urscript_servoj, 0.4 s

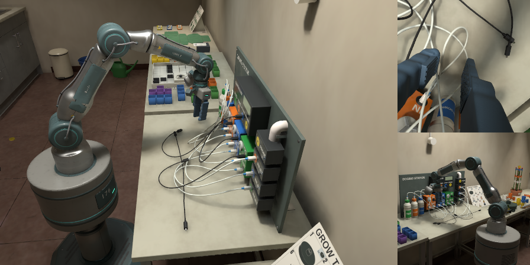R joints -39 30 87 -1 69 -7, 473 356 162, -7 -7 -99, -73 68 0, 34. Torso joints 85. Base. Camera 821 -759 849, -24 79 -56, 96 30 1
servoj([-0.6829, 0.5233, 1.5108, -0.0123, 1.2044, -0.1301])
rq_move(158)
set_torso([0.085])
set_base([0.000, 0.000, 0.0000])

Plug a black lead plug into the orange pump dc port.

servoj([-0.7104, 0.4733, 1.6956, 0.1816, 1.1054, -0.4224])
set_base([0.000, 0.000, -0.0001])
